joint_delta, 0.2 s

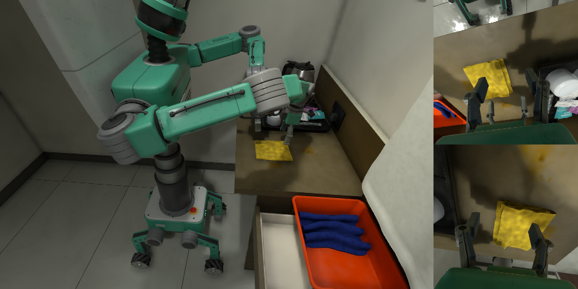R joints 107 -12 56 62 -50 -70 -120, 521 78 826, -9 1 -100, -1 -100 0, 88. L joints 102 28 80 122 -91 -81 93, 399 102 868, 13 0 -99, 1 100 0, 70. Torso joints 219. Base. Camera 287 -686 1400, -7 76 -64, 100 8 -1

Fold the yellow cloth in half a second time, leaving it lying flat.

R494502499498495501498483 B500500500
